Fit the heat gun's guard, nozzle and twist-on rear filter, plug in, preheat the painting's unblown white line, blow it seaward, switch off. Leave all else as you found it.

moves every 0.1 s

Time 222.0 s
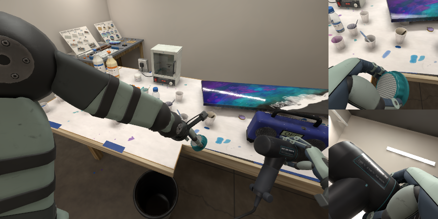C540 R607601317461559570522432570059t512505604i520582606m503572605r488568604e628589196 L537602329569571484518462409049t514488605i520426607m505427605r491464547e463514285 E518540

L520481484493492485500t499475494r500499500
L520481484493491485500
L520480484493491485500
L521480484493492485500
L522481484493492485500
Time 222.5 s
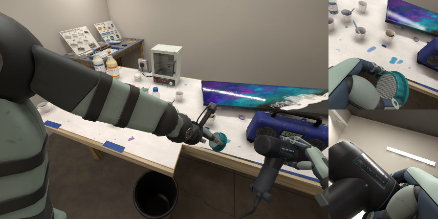C540 R607601317461559570522432570059t512505604i520582606m503572605r488568604e628589196 L550590322587547488518446418049t513488604i520426607m505427605r491464547e462513283 E518540

L525485485494492486500
L530490487495493488500
L530497490496496492500
L525503494
L516505498
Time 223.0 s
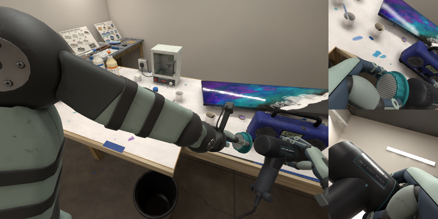C540 R607601317461559570522432570059t512505604i520582606m503572605r488568604e627588196 L565586317595531494516436425049t513488604i520426607m505427605r491464547e471514282 E518540

hold
L499501499
hold
hold
hold
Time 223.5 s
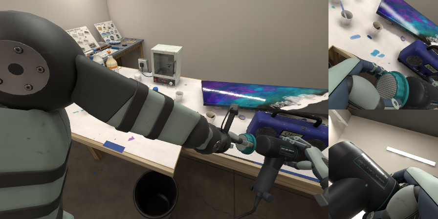C540 R607601317461559570522432570059t512505604i520582606m503572605r488568604e628588196 L567586317595531494516436424049t513488604i520426607m505427605r491464547e473515282 E518540

E498500
E482500
E452500
E417501
E389501
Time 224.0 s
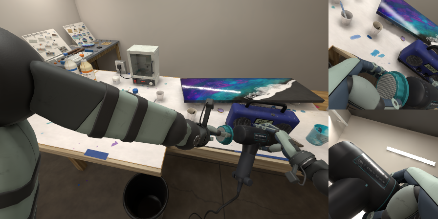C540 R586601336447559561507432573059t512505604i520582606m503572605r488568604e632588222 L547586327594531513531436429049t513488604i520426607m505427605r491464547e463514274 E506540

E376501
E382501
E406501
E442501
hold
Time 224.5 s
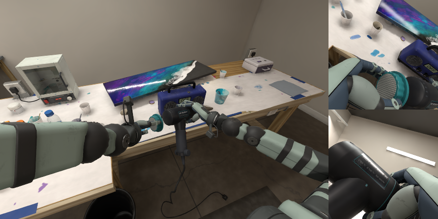C541 R524600362424559527470432567059t512505604i520582606m503572605r488568604e619588284 L494586335575531558562436454049t513488604i520426607m505427605r491464547e446514247 E477540

hold
hold
hold
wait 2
L504500503500499500500t501475494i499505500
L508500509500499501500
